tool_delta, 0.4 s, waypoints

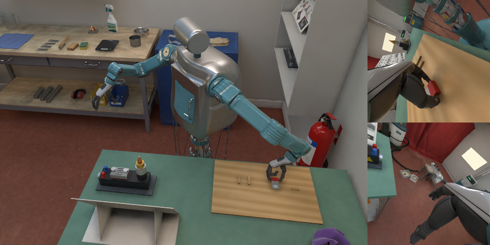R -478 1060 1457, 0 100 0, -84 0 -54, 96, tips 15 -12 123, 21 106 124, 4 106 125. L 462 1255 1049, -5 93 -36, 99 0 -13, 27, tips 15 -17 124, 15 -76 125, 6 -43 74. Base. Camera 1283, -1 64 77, 100 1 0

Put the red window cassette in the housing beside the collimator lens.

L500500502500500500493t500495500i500504500m500500499
